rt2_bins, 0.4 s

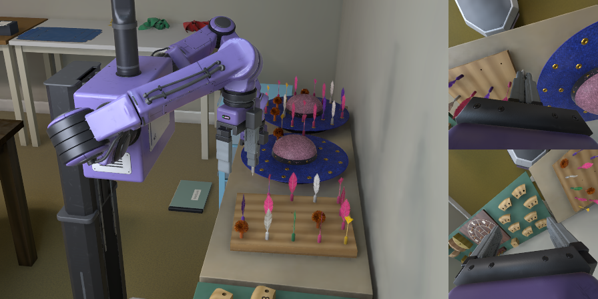R 403 -332 439, 0 0 -100, 39 92 0, 94. L 371 228 128, 0 0 -100, 39 92 0, 6. Base. Camera 547 -1324 965, -15 88 -45, 98 17 0

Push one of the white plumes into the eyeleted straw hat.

0 128 128 128 128 128 128 0 130 171 133 128 128 184 255 128 128 128
